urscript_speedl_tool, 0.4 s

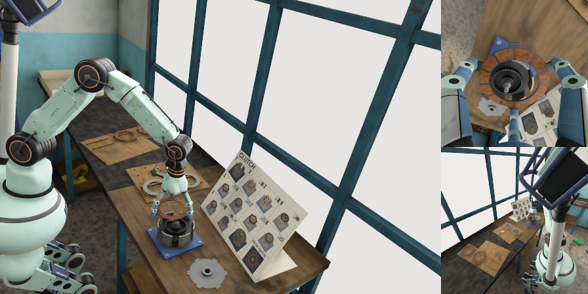R -59 800 969, -1 100 0, 81 1 59, 133, tips 0 -75 148, 65 36 148, -65 36 148. Base. Camera 922, 7 48 88, 99 -15 0

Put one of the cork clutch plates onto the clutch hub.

speedl(in_tool([-0.080, 0.002, 0.055, -0.02, 0.00, 0.02]), a=5)
rq_move(43)
set_thumb([0.000, 0.000, 0.000])
set_index([0.003, -0.004, 0.000])
set_middle([0.000, 0.000, 0.000])
set_base([0.000, 0.000, 0.000])
